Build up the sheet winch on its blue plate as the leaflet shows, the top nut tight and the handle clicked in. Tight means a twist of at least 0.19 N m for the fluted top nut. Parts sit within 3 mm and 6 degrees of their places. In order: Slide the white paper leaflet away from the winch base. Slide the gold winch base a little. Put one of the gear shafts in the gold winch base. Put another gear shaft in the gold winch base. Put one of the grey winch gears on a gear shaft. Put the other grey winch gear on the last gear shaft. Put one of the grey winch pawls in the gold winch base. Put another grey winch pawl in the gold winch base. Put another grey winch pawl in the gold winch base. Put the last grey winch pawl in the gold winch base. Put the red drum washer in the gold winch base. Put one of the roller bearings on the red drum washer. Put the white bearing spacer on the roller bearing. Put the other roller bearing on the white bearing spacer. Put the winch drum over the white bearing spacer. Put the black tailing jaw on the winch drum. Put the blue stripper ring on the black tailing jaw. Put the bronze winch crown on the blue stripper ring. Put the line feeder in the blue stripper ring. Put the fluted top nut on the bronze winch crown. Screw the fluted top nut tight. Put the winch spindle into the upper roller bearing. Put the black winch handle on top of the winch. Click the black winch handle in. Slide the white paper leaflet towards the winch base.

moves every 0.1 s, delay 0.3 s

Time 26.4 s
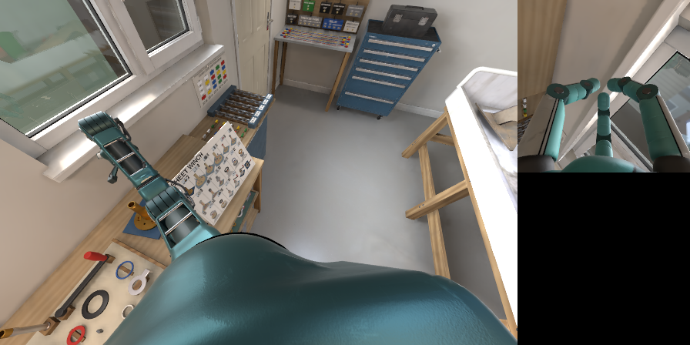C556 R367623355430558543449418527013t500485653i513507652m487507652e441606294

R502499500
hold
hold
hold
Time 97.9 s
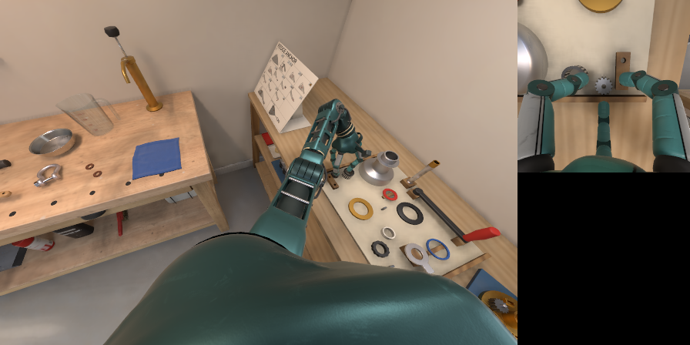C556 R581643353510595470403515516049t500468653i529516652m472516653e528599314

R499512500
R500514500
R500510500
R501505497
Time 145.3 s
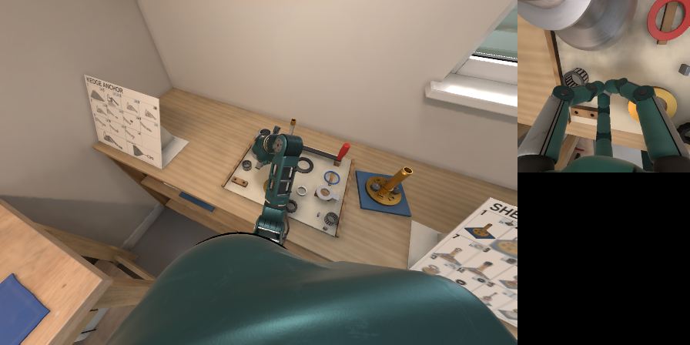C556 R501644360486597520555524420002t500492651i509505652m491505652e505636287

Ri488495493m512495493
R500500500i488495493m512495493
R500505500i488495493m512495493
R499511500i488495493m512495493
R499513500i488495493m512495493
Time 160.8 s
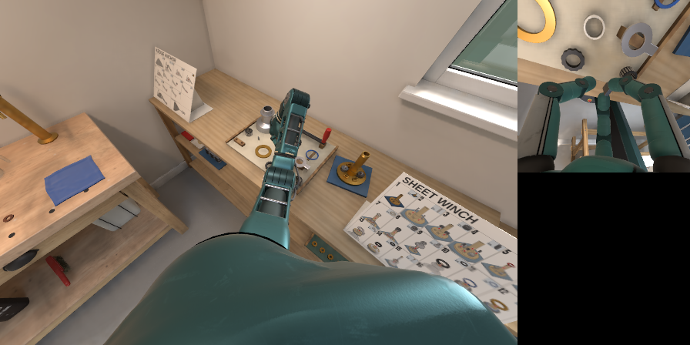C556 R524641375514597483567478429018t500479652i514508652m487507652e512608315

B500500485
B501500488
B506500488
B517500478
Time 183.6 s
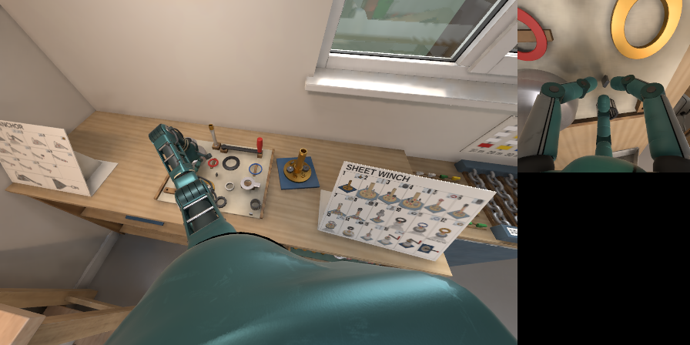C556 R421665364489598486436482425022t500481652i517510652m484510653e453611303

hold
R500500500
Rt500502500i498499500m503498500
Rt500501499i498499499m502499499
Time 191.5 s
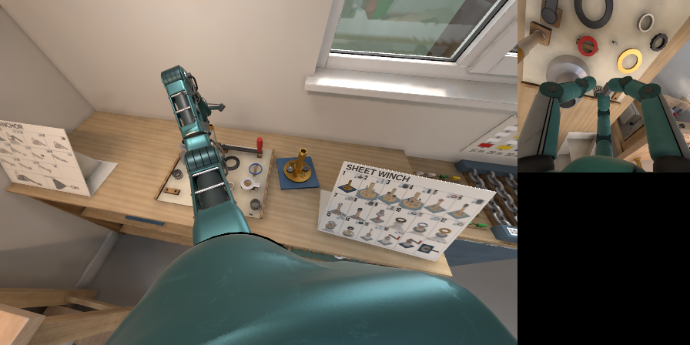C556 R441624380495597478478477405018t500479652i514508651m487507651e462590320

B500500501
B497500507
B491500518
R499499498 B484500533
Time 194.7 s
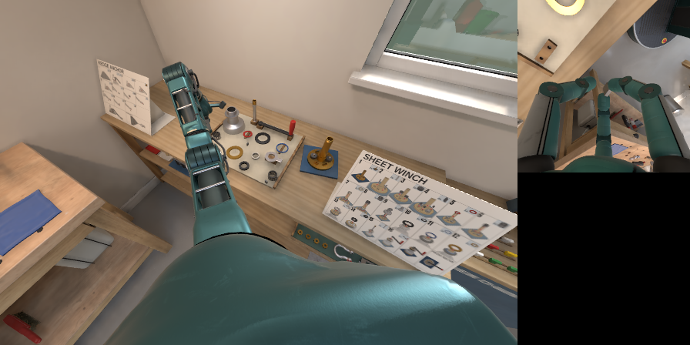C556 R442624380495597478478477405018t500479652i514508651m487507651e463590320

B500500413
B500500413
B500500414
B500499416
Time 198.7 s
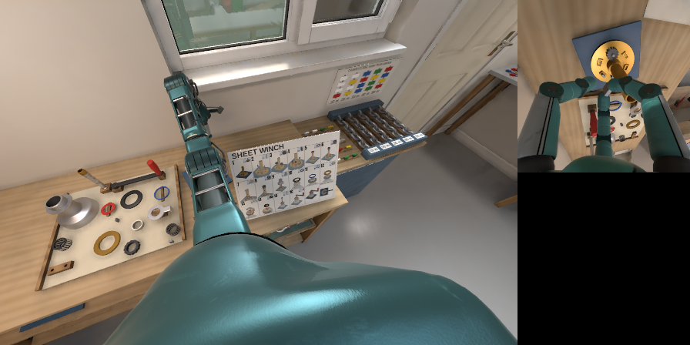C556 R438635381498598478490478403018t500479652i514508651m487507651e462594318

R493532496503490501500
R497524490502494500500
R500520485
R501517486
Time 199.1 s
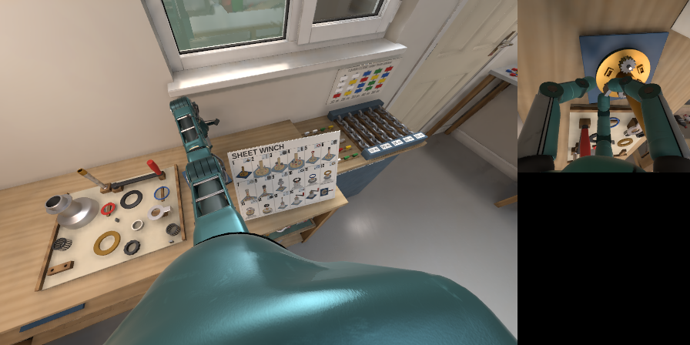C556 R434652381502598481508481402018t500479652i514508651m487507651e461600315

R501515491
R501509496
hold
hold
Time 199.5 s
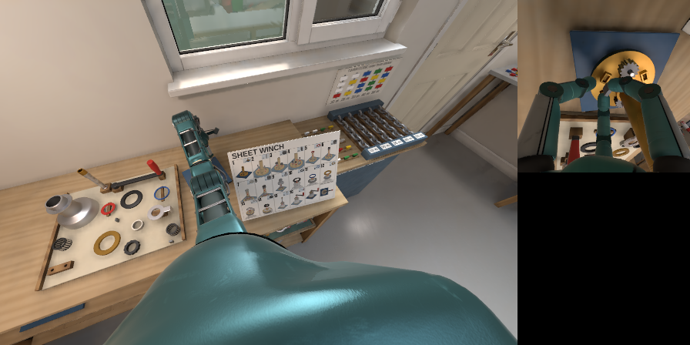C556 R434659376502598482510482402018t500479652i514508651m487507651e462609310

hold
R502502501500500501500
R503504503501500502500
R503504503
R501502501
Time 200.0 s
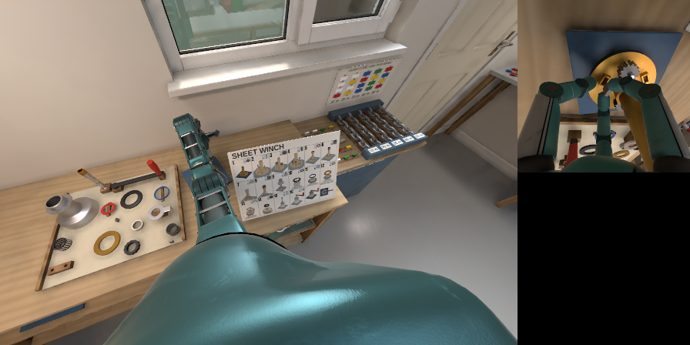C556 R434660376502598482510482402018t500479652i514508651m487507651e463610310

R500502499
R499503498
hold
R499501499
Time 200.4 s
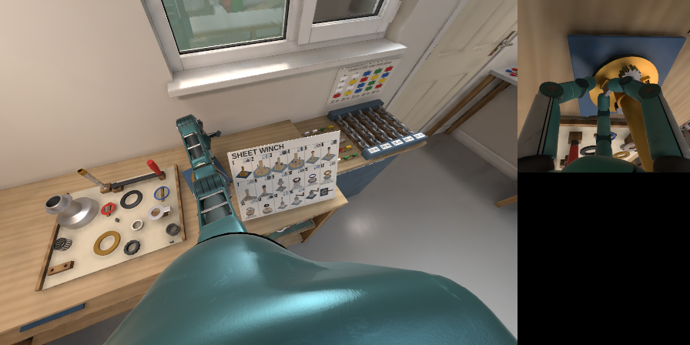C556 R435662377500598483510483402018t500479652i514508651m487507651e464610309

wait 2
R499501500500499500500
R498502499
R498502498
R499502498
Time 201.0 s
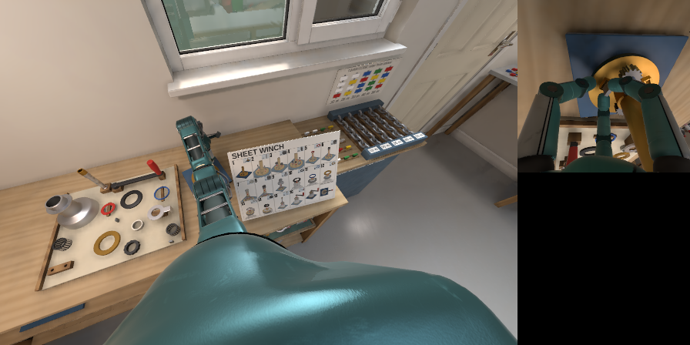C556 R435662376500599483511483402018t500479652i514508651m487507651e463611309

R499502498
R499502499
R499502499
R500501500
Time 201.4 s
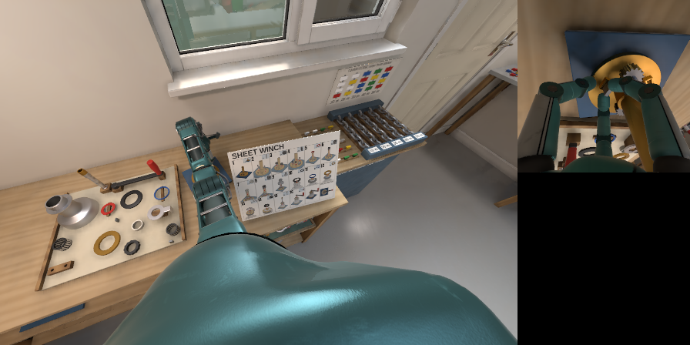C556 R434663375501598483511483402018t500479652i514508651m487507651e463611309

R500501501
R501501501
R501501501
hold
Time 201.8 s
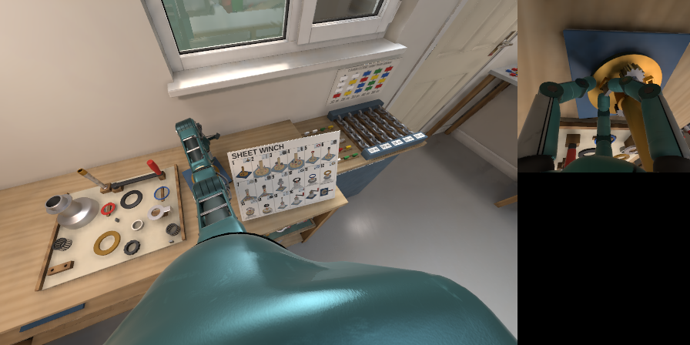C556 R434664375501599483511483402018t500479652i514508651m487507651e463611308

hold
hold
Ri497498499m503498499
Ri499500500m501500500
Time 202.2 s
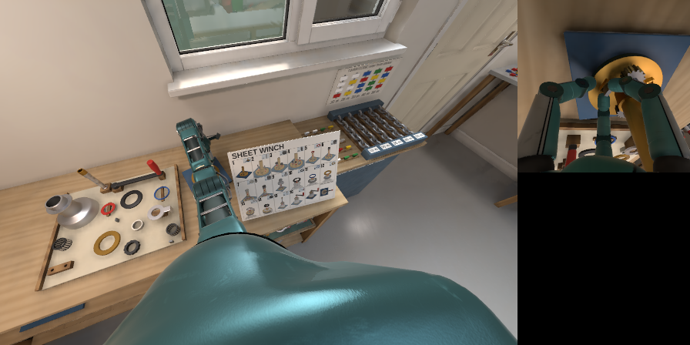C556 R434664376501598483511483402018t500479652i514508651m487507651e463611309

Rt500499500i501500500m499500500
Rt500498500i501501500m499501500
Rt500497500i502501499m498501499
Rt500497500i502501500m498501500
Rt500499500i502501500m498501500
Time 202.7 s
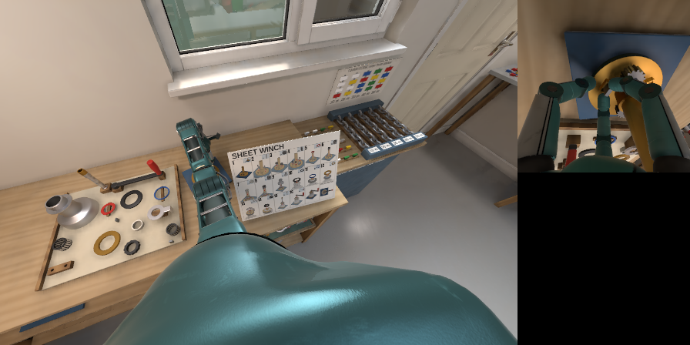C556 R434664376501598483511483402021t500478652i515509652m486508652e463611309

Ri504502500m496503500
Ri504502501m495503501
hold
hold
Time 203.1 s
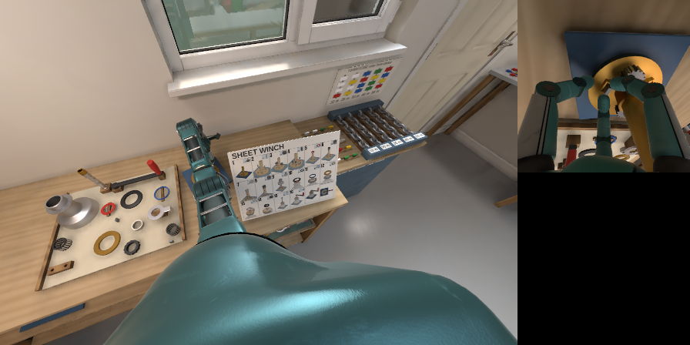C556 R434664376501598483511483402026t500476652i518510652m483510651e463611309

Ri502501500
R500496500
R500489502
R499481506
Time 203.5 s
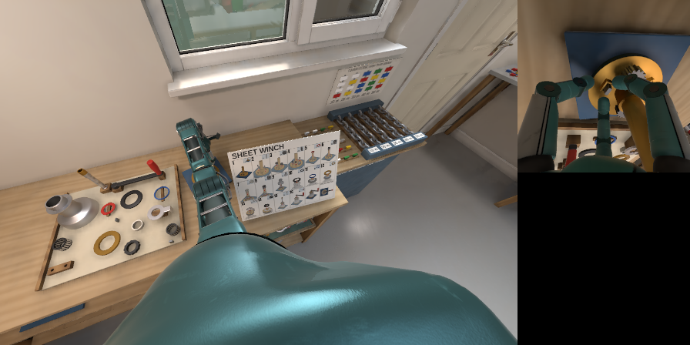C556 R434664376501598483511483402030t500476652i520511652m480512652e463611309

R499478511
R499479513
R499483513
R499488509
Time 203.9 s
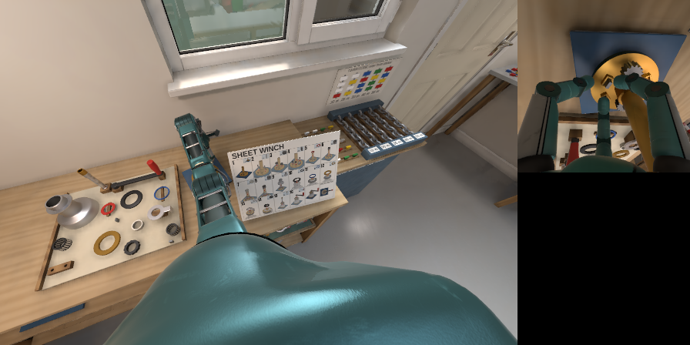C556 R434658378501599483511483402031t500476652i521512652m480512652e463608311

hold
hold
R500500500
hold
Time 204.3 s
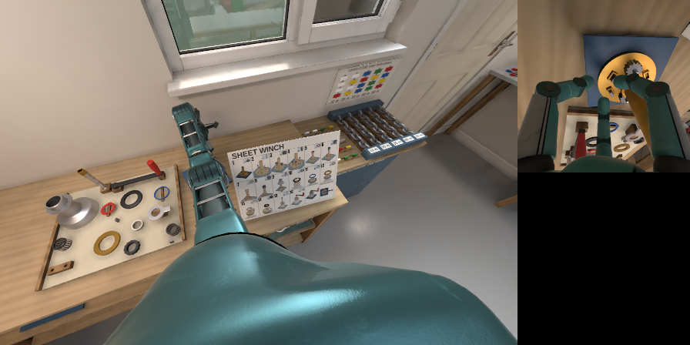C556 R433653382501598483511483402032t500476652i521512652m480512652e462601314

R496496500500499500500t500504500i497498500m503498500
R490488500501497500500
R481478498503495500500i496498500
R471471495505492501500t500503499i497498499m504498499
R463469490506490501500t500501500i499499500m501500500
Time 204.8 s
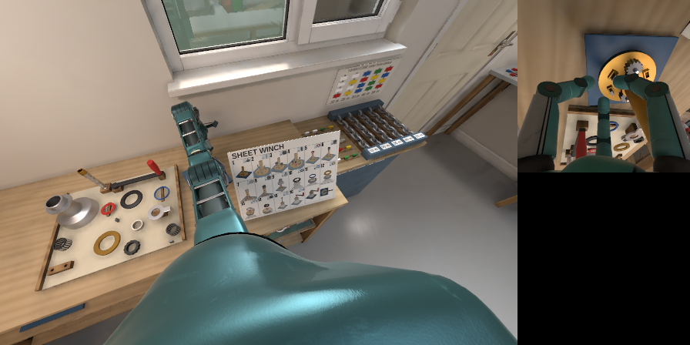C556 R432651382501599483513483402027t500479652i519511652m481511652e461600315

R457470483505489502500t500502499i498499499m503498499
R454474477504490503500t500499501i500500501m499500501
R453479472503490503500
R455485467502490503500
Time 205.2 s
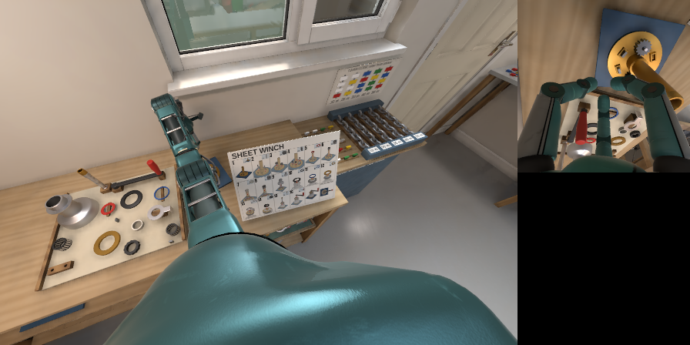C556 R418639378501600491526491404021t500481652i517510652m484509652e454599312

R456490463501491503500
R458494460500491504500
R459498458500491504500
R461503457500491504500
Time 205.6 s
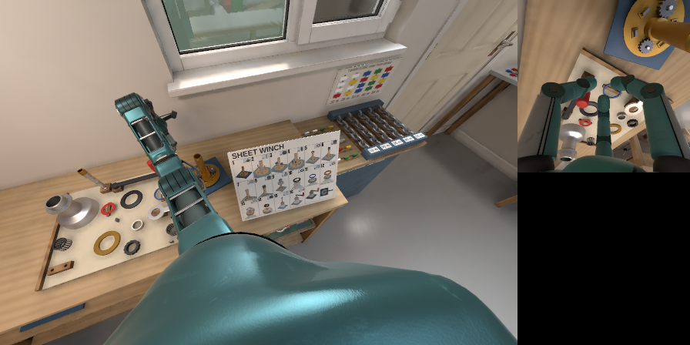C556 R399632365498600494539496408023t500480653i517510653m483510653e445600305

R463507457500491503500
R465512456500491503500
R466517456500491504500
R467522457500490504500
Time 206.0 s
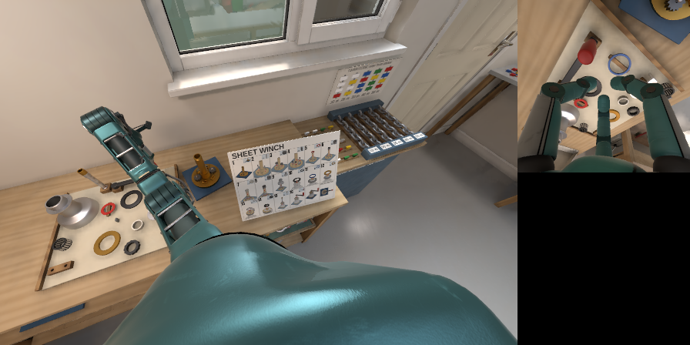C556 R382633348493600494551499414023t500480653i517510653m483510653e438604296

R469526459501490504500
R472531460501491504500
R475535460501491505500
R479535463501492504500
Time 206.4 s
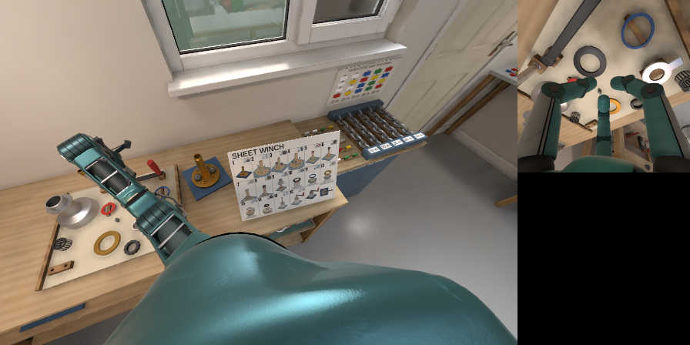C556 R368641330489599494562502422023t500480653i517510653m483510653e435611285

R483533468501493504500
R488528476501494503500
R493524485
R497516492500498501500
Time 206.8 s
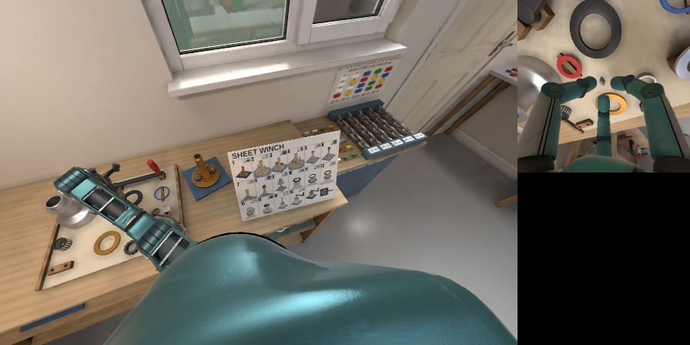C556 R359655315485599494571507430023t500480653i517510653m483510653e436618276

hold
R500502500500500501500
hold
hold
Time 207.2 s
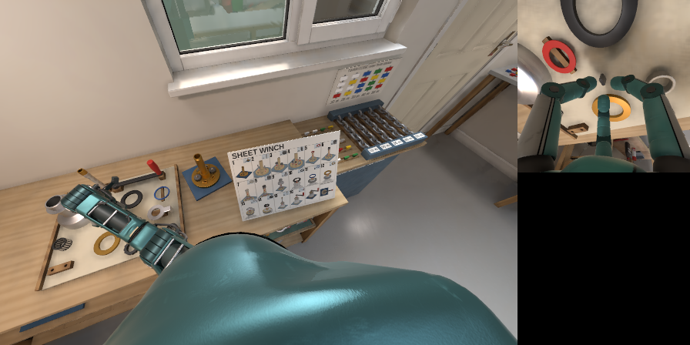C556 R357662311483598494573508432023t500480653i517510653m483510653e437621273

R501506501500501500500
R501512500500502500500
R501516500
R500514500
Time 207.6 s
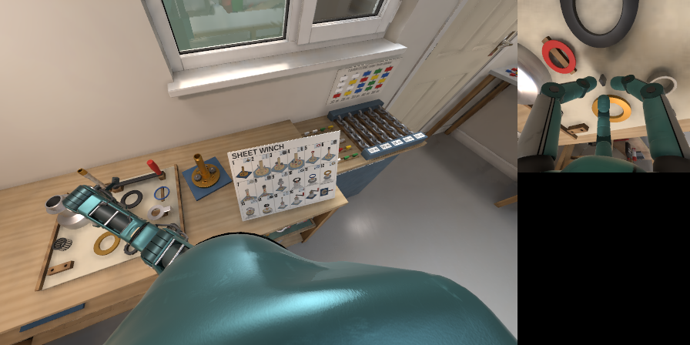C556 R357663311483598494573509432023t500480653i517510653m483510653e437621273

R500509500
hold
hold
hold
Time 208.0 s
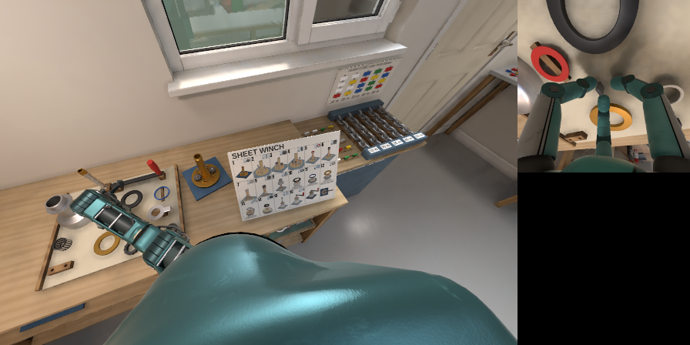C556 R357669311483598494572509431023t500480653i517510653m483510653e438622272

Rt500503500i498499500m502499500
Rt500505499i495497498m505497498
Rt500503500i498499500m503498500
Rt500502499i498499499m503498499
Rt500505498i495497498m506497497
Rt500508496i491495495m510494494
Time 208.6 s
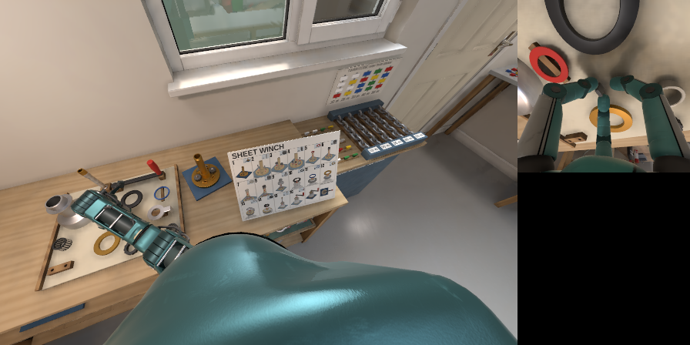C556 R357669311483598495572509431017t500483652i514508652m486508652e438622272

Rt500508496i491495495m510494494
Rt500508496
hold
Ri499499500
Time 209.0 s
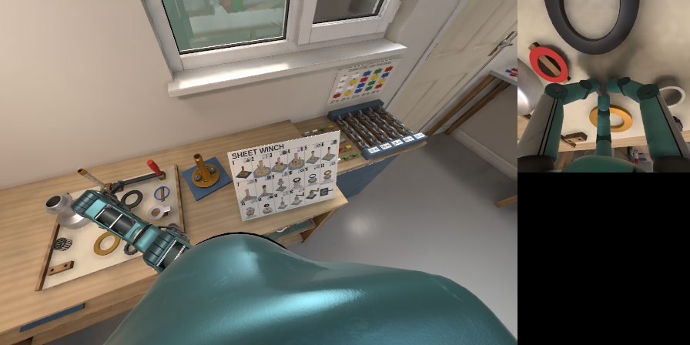C556 R357669311483598495572509431009t500485652i508505649m487507651e438622272

hold
Ri505503503
hold
Ri505503503
Ri505503502
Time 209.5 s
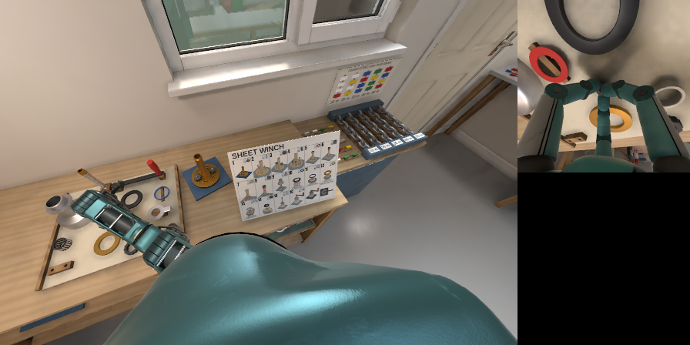C556 R357669311483598495572509431006t500485651i504502647m487507651e438622272

hold
Rt500507497i504502501
hold
hold
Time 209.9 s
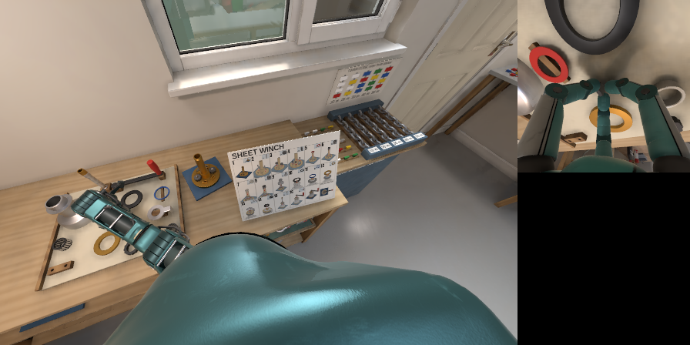C556 R357669311483598495572509431011t500485651i511506650m487507651e438622272

hold
hold
R503491502
R506482504500501500500
R516477509500504499500
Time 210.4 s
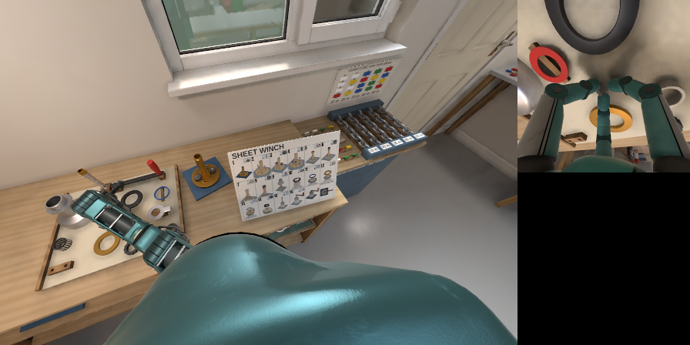C556 R357669311483598495572509431014t500485652i514508651m487507651e438622272

R526478514500506498500
R537478518499508498500
R543477519499509498500
R547478518499509497500
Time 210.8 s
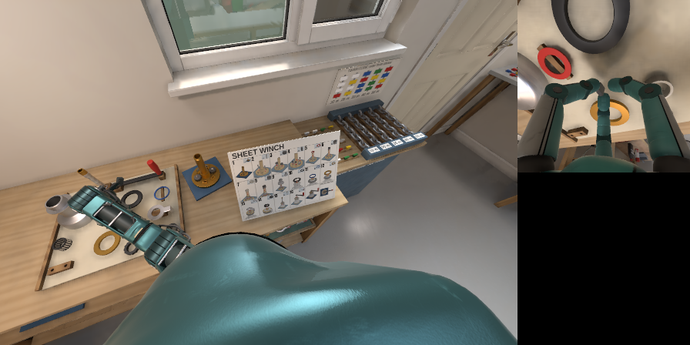C556 R361662313483598495569509428014t500485652i514508651m487507651e440624274

R549479517499510497500
R550481516499510497500
R550482515499510498500
R551482515499510498500
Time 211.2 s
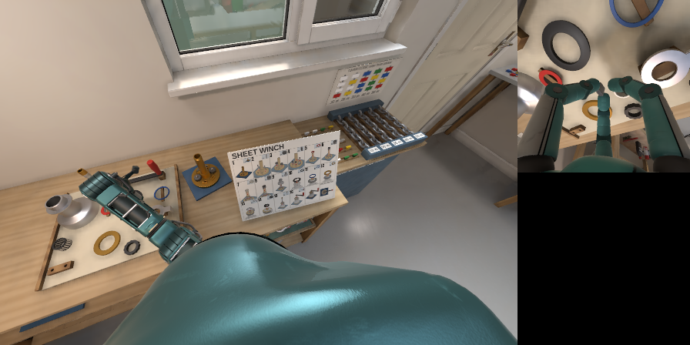C556 R379652321485599496560506420014t500485652i514508651m487507651e448628276

R551483515499510498500
R551484515500510498500
R551485516501510499500
R551487517502510499500
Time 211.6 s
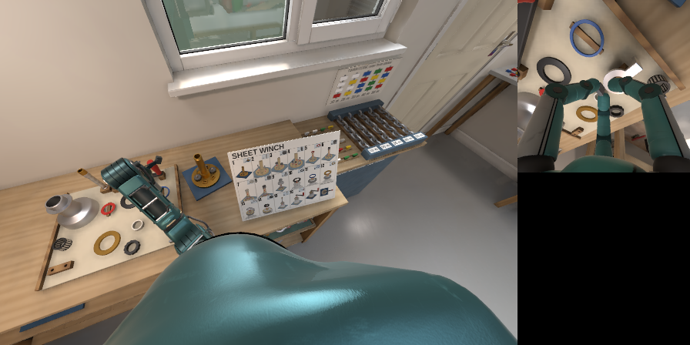C556 R400645327486599498548505412014t500485652i514508651m487507651e455631280

R551488518502510499500
R551491519502511499500
R551495520502512499500
R547503523502512499500
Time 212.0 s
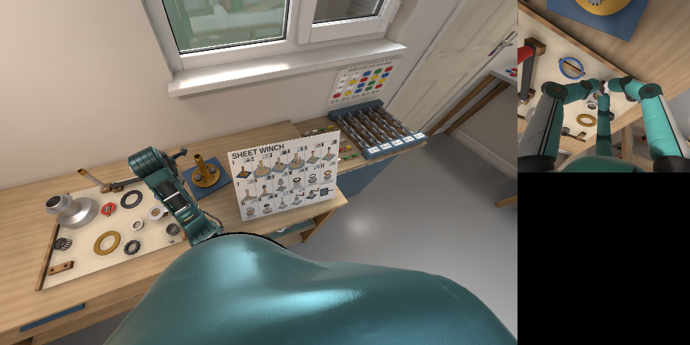C556 R421639333487599502535506406014t500485652i514508651m487507651e463633283

R542510526502512500500
R534521528501511502500
R526530528501510503500
R516533524500508503500
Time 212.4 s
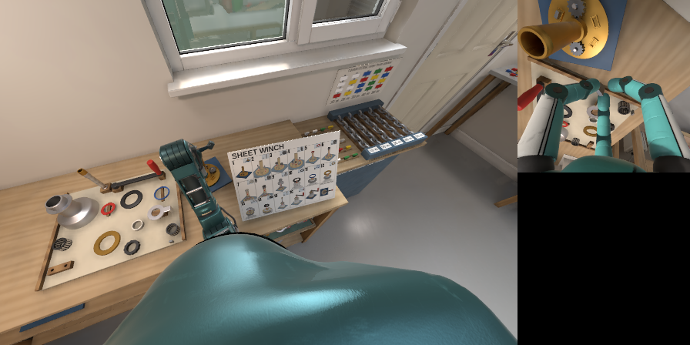C556 R441638342487599506519509402014t500485652i514508651m487507651e472635286

R507531519500506502500
R497526515500504501500
R489521511
R488517507
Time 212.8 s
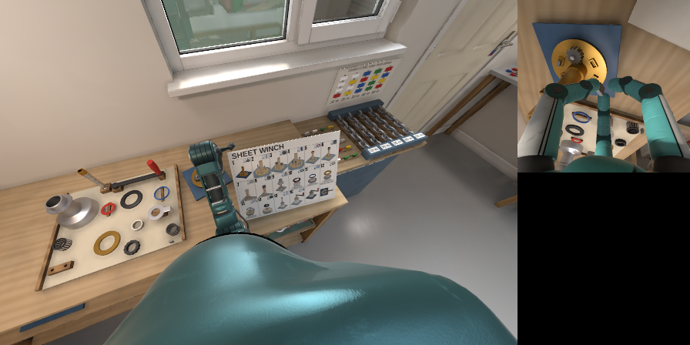C556 R450650353484598508505509401014t500485652i514508651m487507651e478638283

R491515504501500501500
R496510502
hold
hold
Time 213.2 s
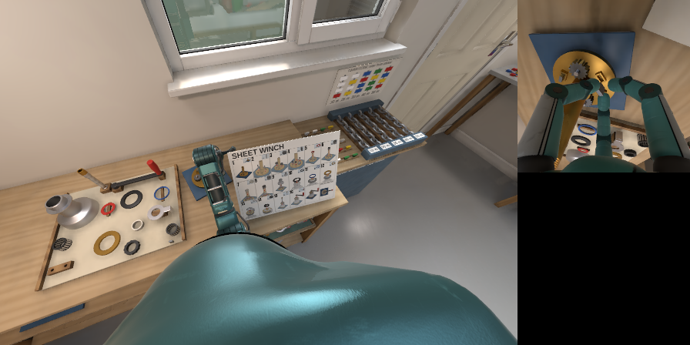C556 R447658357484598508503509400014t500485652i514508651m487507651e478638282

hold
R501502501499500500500
R503504502498499500500
R503504502498499500500
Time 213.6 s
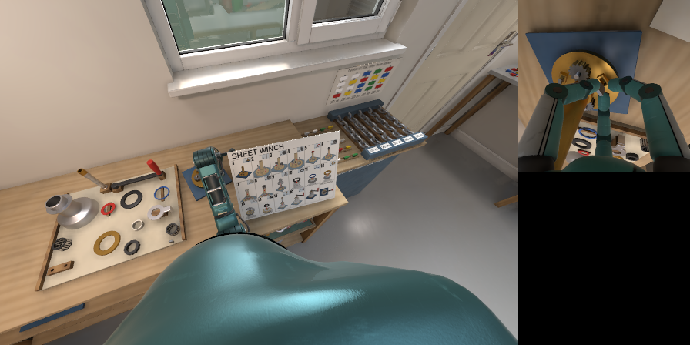C556 R446660358483598509503510400014t500485652i514508651m487507651e478638282

R502503501
R499503500
R498503499
R498502499
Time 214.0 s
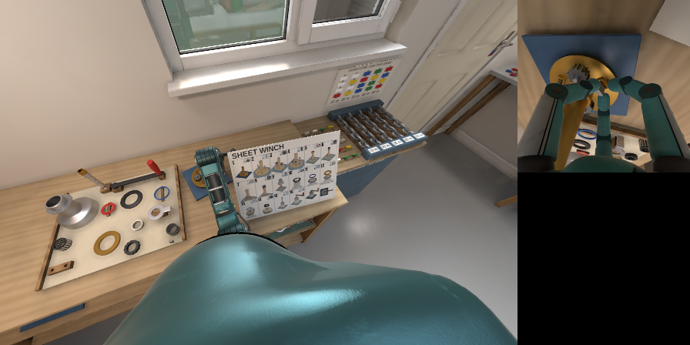C556 R447662358483598507504507400014t500485652i514508651m487507651e478638283

hold
hold
hold
R499501500
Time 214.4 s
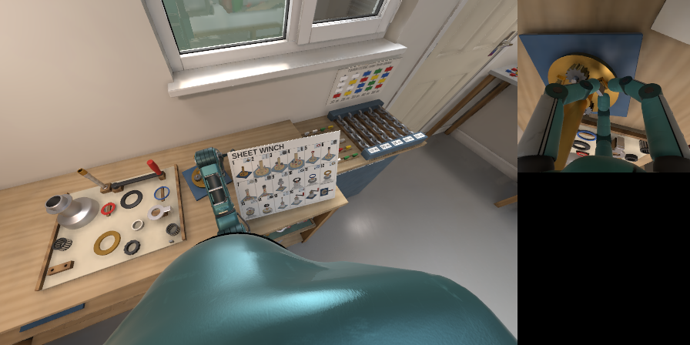C556 R447662358483598507504507400014t500485652i514508651m487507651e478638282

R498502500
R498502499
R498502499500501500500
R498502499
R499503499
